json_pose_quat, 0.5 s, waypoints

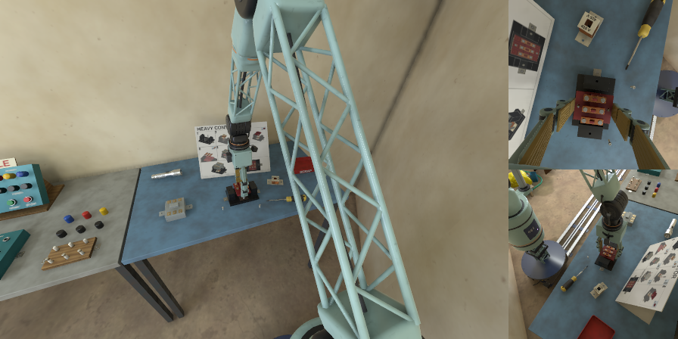R 745 -1 70, 0 0 -100, -100 3 0, 91. Base. Head -20 38. Camera 61 180 725, 74 -27 -61, -34 -94 0
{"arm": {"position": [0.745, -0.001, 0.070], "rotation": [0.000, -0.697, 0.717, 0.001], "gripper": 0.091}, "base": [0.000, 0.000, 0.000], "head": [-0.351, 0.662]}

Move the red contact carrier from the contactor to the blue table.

{"arm": {"position": [0.745, -0.001, 0.075], "rotation": [0.000, -0.696, 0.718, 0.001], "gripper": 0.079}}
